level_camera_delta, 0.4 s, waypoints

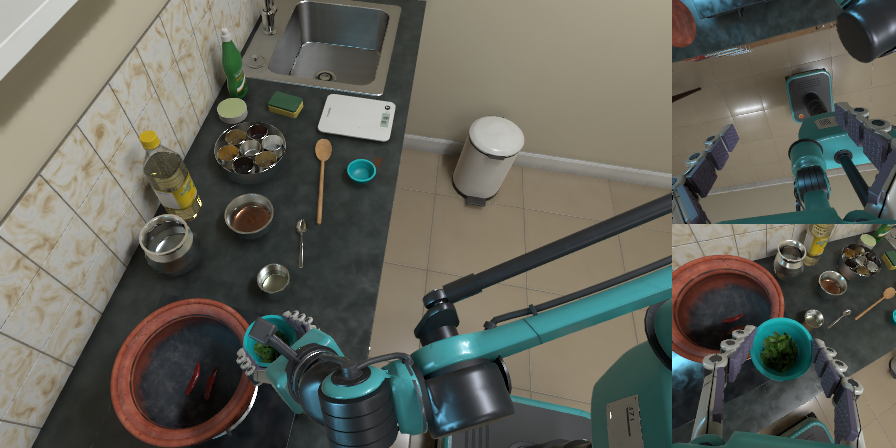R -97 616 189, -46 74 49, 73 1 68, 71. L 171 347 -79, 0 100 0, 20 0 98, 116. Camera 1770, 0 84 54, 100 0 0

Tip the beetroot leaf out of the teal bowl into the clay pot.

R467495467465510495490 L500500500
